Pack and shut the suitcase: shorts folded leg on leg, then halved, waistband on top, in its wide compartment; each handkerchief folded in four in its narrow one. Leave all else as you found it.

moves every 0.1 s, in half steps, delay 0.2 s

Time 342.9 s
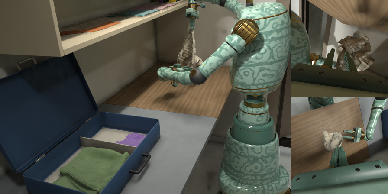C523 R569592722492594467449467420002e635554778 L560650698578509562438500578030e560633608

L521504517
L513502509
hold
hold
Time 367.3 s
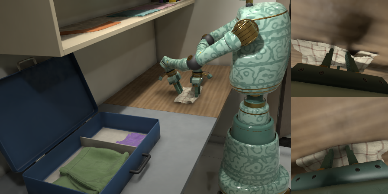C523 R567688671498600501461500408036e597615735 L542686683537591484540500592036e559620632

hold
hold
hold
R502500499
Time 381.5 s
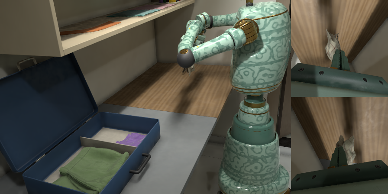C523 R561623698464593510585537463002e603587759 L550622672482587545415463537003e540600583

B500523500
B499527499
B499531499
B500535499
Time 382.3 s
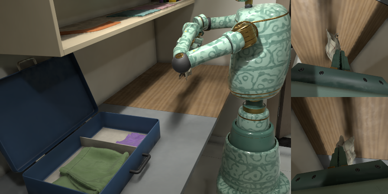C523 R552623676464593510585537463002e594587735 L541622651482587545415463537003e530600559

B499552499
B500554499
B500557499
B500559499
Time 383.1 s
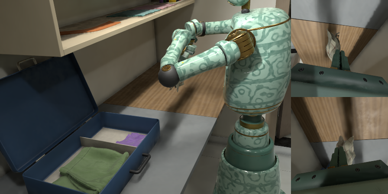C523 R534623633464593511585537462002e576587691 L524622608482587545415463538003e512600515

B499562500
B500562499
B500561499
B499560499
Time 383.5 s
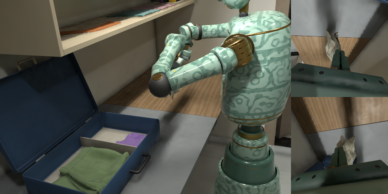C523 R524623608464593511585537462002e566587666 L513622583482587545415463538003e501600490

B499558499
B499557499
B500554499
B500551499
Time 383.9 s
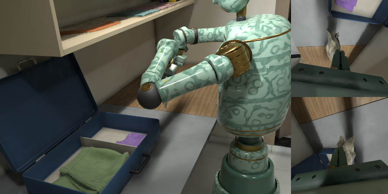C523 R514623582464593511585538462002e557587643 L503622557482587545415463538003e492600467

B500549500
B499546500
B499542499
B499538499
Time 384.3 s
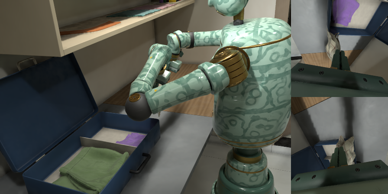C523 R505623562464593511585537462002e549587623 L494622537483587545415463538003e483600448

B500534500
B500530500
B500525500
B500521499
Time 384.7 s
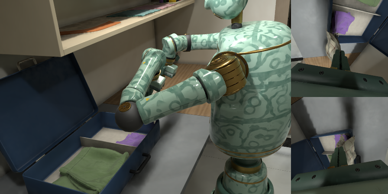C523 R500623550464593511584538462002e543587610 L489622525483587546415463538003e477600434

B500516500
B500511500
B500506500
hold
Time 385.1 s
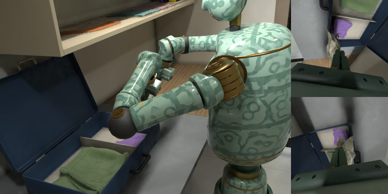C523 R497623542464593511584537462002e540587603 L486622517483587546415463538003e474600428

hold
hold
hold
hold
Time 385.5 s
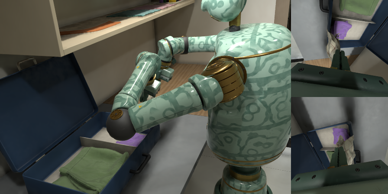C523 R497623542464593511584537462002e540587603 L486622517483587545415463539003e474600427

hold
hold
R480500509502496504500 L482502509502498504500
R458502520502494508500 L462506518504496509500
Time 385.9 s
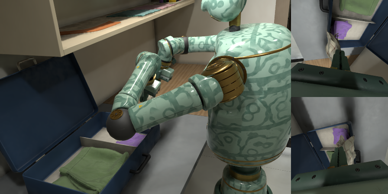C523 R497623542464593511584537462002e540587603 L486622517483587545415463539003e474600427

R451506523503496512500 L451506523505496511500
R451508523506500513500 L450506521506498513500
R447512523507500514500e505540491 L449512522506500513500
R440518524505500515500e506550488 L440518524507500514500
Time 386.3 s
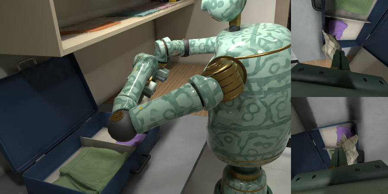C523 R488624546458590512583543465002e541593603 L477624521477585547417457536003e475603429

R435526526506500517500e508554485 L435524526506498517500
R431532528507500519500 L431530528507498519500
R433536527507500519500 L431534528509500518500
R433540527507500519500 L433540527509500518500
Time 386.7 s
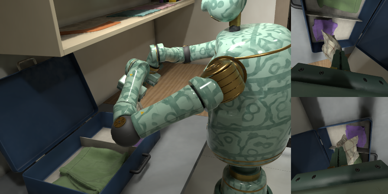C523 R475628551450585516578553467002e543604600 L464628526467580551422447533003e477609430

R433542527509498520500 L433542527509500518500
R431544528509498520500 L431544528509500518500
R431544528507500519500 L431542528509500518500
R433542527507500519500 L432542530509500518500
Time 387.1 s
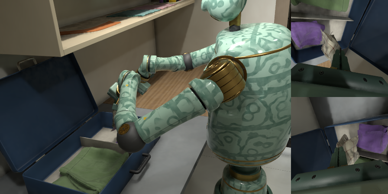C523 R461637558439577521571564470002e544611597 L450637532458572555429436530003e481616433

R435540526506500517500 L435542526509500518500
R437538526506500517500 L437538526508500516500
R438534523505498515500 L439534525507500514500
R442530523505498515500 L443528525504500514500
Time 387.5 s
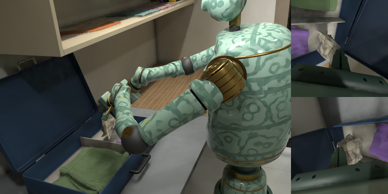C523 R446646564431568525563573473002e543613593 L435647538450564559438426527003e483620438

R446522521504500514500 L447522523506500513500
R452516520503500512500 L450516521505500511500
R455510517502500508500 L456510519503498507500
R460506514501500506500 L461506516503498505500
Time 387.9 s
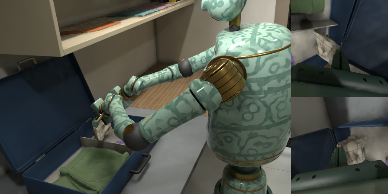C523 R434653569425560527556580477002e539614588 L423653544445557561445420524003e483620445

R468504513 L468506513502500504500
R476502509 L476502509
R486500504 L487500506
hold
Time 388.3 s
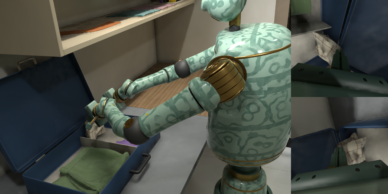C523 R426655573423557527553582477002e535612583 L415655547443554562447418523003e482617451

hold
hold
hold
hold
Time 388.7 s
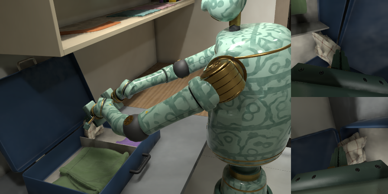C523 R425655573423557527553582477002e535612583 L414655548443554562447418523003e482617452

hold
hold
hold
hold
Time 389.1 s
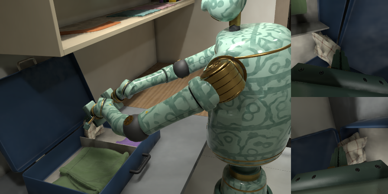C523 R425655573423557527553582477002e535612583 L414655547443554562447418523003e482617452

hold
hold
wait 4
R512502497 L512502497
R523504492e510506517 L523504492
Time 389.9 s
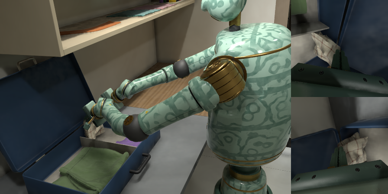C523 R425655573423557527553582477002e535612583 L414655547443554562447418523003e482617452

R532504487 L532504487
R537504485 L537504485
R541508483499500498500 L541506483501500497500
R542510482500500496500 L543508484500500496500
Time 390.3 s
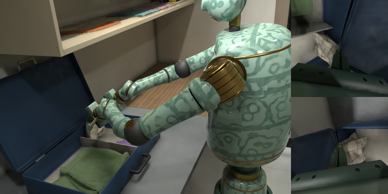C523 R431656570423557527553582477002e538614587 L420656545443554562447418523003e484621447

R544510481499500494500 L544512481497500495500
R545514483497500493500 L547514482496500491500
R544518481495500489500 L545518483494500487500
R544524481494500483500 L543524484493500486500
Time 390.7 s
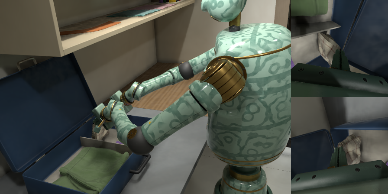C523 R439658567425560527555580477002e543618590 L428658541445557561444420524003e486625440

R541528483493500481500 L541528483494500483500
R539532484491500482500 L539532484493500481500
R537534485491500482500e505502502 L537534485491500480500
R533536486492500479500 L533536486491500480500
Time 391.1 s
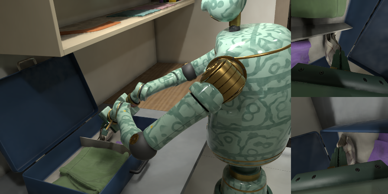C523 R449665563433571523565570472002e546620591 L438665537453567557434430527003e488627437

R530536488492500477500 L530538488492500477500
R525538488492500477500 L526538490492502477500
R520532491491500480500 L521532492491502480500
R517528494491500482500 L517528494492500484500
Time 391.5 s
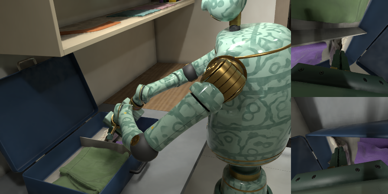C523 R455671560443580519574559469002e546621590 L444672535462576553425441531003e488627437

R514522496493500486500 L514520496496500486500
R511516495498500490500 L509516496495500489500
hold
R502502499499500498500 L502502499499500498500
